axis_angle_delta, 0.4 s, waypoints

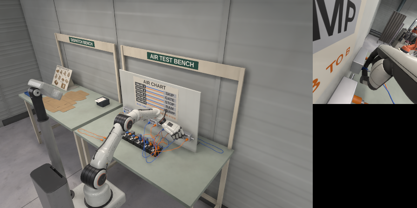R 831 -65 980, 29 -21 -94, -3 -98 21, 0, tips 24 53 154, 26 80 156, 9 65 88, -14 62 79, -32 60 72. Base. Camera -395 -867 2063, 68 57 -46, 64 -77 -2

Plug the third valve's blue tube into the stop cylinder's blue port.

position: 0.9 0.2 0.0; rotation: -0.22 0.24 0.95 0.4; thumb: 0.3 1.9 -1.0; index: 0.4 -1.9 -1.1; middle: 0.0 0.0 -0.1; ring: 0.0 -0.1 -0.1; little: 0.1 0.0 0.1
base: 0.0 0.0 0.0
